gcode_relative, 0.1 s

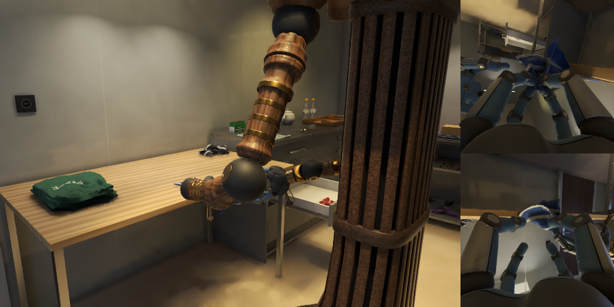R 435 2 851, 86 31 -41, 3 76 64, 70, tips 0 -45 179, 45 0 179, 0 45 179, -45 0 179. L 503 93 834, 28 -89 -36, 44 45 -78, 5, tips 0 14 174, 12 -2 173, 1 -11 171, -10 4 171. Base. Camera -447 1040 1319, 68 -70 -22, -72 -70 0

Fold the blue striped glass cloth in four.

T1 G91 G1 X0.0 Y0.0 Z0.0 A0.0 B0.0 C0.0 S70.1
T2 G91 G1 X0.4 Y0.6 Z-0.1 A-1.8 B2.9 C0.4 S0.0
